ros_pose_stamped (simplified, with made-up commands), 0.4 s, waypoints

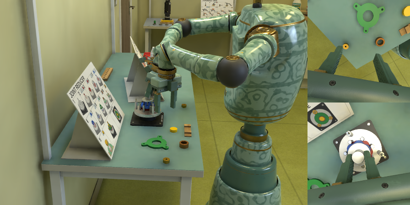R 498 25 952, 30 -7 -95, -21 -98 0, 23. L 398 322 1014, 1 0 -100, -71 -70 0, 65. Base. Camera 307 1572 1538, 10 -92 -37, -99 -11 2
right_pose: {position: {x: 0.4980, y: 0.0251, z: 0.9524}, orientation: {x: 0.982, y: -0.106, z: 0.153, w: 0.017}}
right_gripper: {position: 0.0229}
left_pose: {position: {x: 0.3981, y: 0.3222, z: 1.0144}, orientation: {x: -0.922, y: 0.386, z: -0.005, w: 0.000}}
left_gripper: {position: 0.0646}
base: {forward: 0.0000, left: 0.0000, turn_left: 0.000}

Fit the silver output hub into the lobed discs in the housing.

right_pose: {position: {x: 0.4984, y: 0.0253, z: 0.9441}, orientation: {x: 0.982, y: -0.106, z: 0.153, w: 0.017}}
right_gripper: {position: 0.0000}
